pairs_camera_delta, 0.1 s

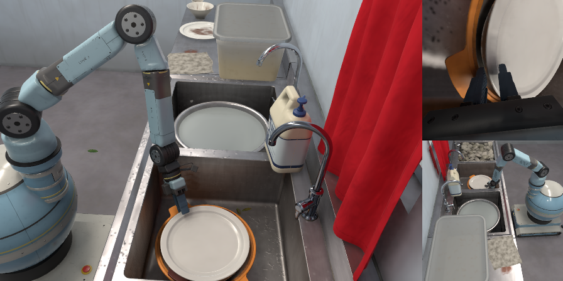R -103 255 1271, 28 95 15, 47 0 -88, 24. Camera 1107, 3 -78 -62

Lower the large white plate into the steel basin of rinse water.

position x=+3 y=+9 z=-1 rotation rx=+0.1 ry=+0.0 rz=+0.0
